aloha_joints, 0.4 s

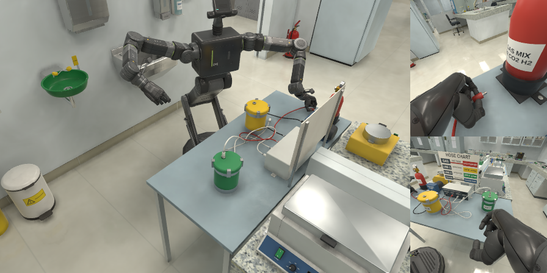R joints 0 113 -7 78 -19 72 147, 400 -471 310, -18 49 -85, 94 34 0, 15, tips 18 26 107, 17 68 108, 6 44 75, -10 40 66, -21 39 59. L joints 86 64 -114 100 42 -85 165, 462 485 10, 40 11 -91, 26 -97 0, 1, tips 17 -36 105, 18 -59 107, 6 -45 63, -10 -42 57, -22 -42 51. Torso joints 280. Base. Camera 1627 -799 1126, -70 31 -64, 40 91 0
[1.498, 1.121, -1.987, 1.751, 0.734, -1.478, 2.874, 0.01, 0.017, -0.036, 0.105, 0.018, -0.059, 0.107, 0.006, -0.045, 0.063, -0.010, -0.042, 0.057, -0.022, -0.042, 0.051, -0.004, 1.976, -0.119, 1.360, -0.334, 1.249, 2.573, 0.16, 0.018, 0.026, 0.107, 0.017, 0.068, 0.108, 0.006, 0.044, 0.075, -0.010, 0.040, 0.066, -0.021, 0.039, 0.059, 0.280, 0.000, 0.000, 0.000]

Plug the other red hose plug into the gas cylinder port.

[1.592, 1.141, -1.922, 1.778, 0.815, -1.617, 2.747, 0.00, 0.018, -0.041, 0.102, 0.019, -0.051, 0.103, 0.006, -0.045, 0.062, -0.010, -0.043, 0.054, -0.022, -0.043, 0.049, -0.004, 1.976, -0.119, 1.360, -0.334, 1.248, 2.573, 0.16, 0.017, 0.026, 0.107, 0.017, 0.068, 0.108, 0.006, 0.044, 0.075, -0.010, 0.040, 0.066, -0.021, 0.039, 0.059, 0.280, 0.000, 0.000, 0.000]
